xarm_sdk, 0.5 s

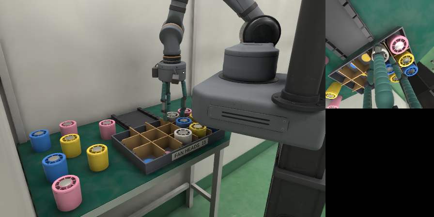R 330 -67 66, 0 -1 -100, -20 -98 1, 64. Base. Camera -38 618 389, 48 -80 -36, -86 -51 -1
arm.set_servo_cartesian([329.6, -67.1, 66.0, 179.6, -0.2, -11.6])
arm.set_gripper_position(425)
base.move(0.0, 0.0, 0.0)

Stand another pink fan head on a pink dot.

arm.set_servo_cartesian([349.5, -46.9, 103.3, 179.7, -0.2, -11.6])
arm.set_gripper_position(478)
